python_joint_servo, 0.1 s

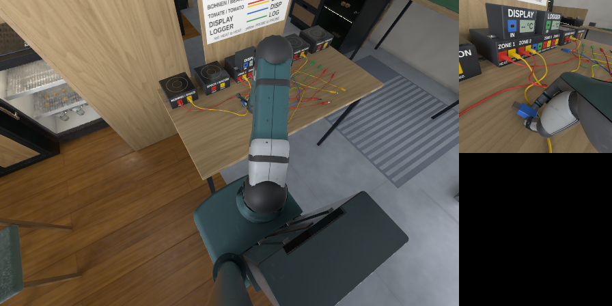R joints 33 53 109 -31 47, 585 -300 815, 52 19 -83, 36 -93 1, 3, tips 14 35 123, 15 62 125, 7 45 63. Torso joints 646. Base. Head -30 62. Camera -5 141 1579, 41 -23 -88, -49 -87 0
arm.servo_j([0.577, 0.922, 1.908, -0.536, 0.827])
arm.gripper.move(0.003)
arm.move_thumb(0.014, 0.035, 0.123)
arm.move_index(0.015, 0.062, 0.125)
arm.move_middle(0.007, 0.045, 0.063)
torso.move(0.646)
base.move(0.000, 0.000, 0.000)
head.move(-0.516, 1.083)

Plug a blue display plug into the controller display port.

arm.servo_j([0.582, 0.996, 1.954, -0.801, 1.051])
arm.gripper.move(0.000)
arm.move_thumb(0.017, 0.047, 0.120)
arm.move_index(0.018, 0.049, 0.121)
head.move(-0.513, 1.083)
